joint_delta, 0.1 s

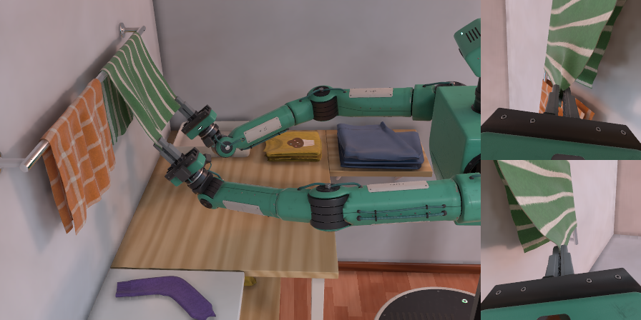R joints 86 15 -101 45 -63 -67 58, 926 -177 1139, 64 -2 77, -77 0 64, 2. L joints 86 4 -106 37 -58 -69 57, 924 79 1130, 64 -1 77, 77 -1 -64, 8. Torso joints 528. Base. Camera 553 1287 1807, 11 -85 -51, -99 -9 -6

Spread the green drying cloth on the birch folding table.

R502506501513501497493498 L503506501515501495493497 B500500500
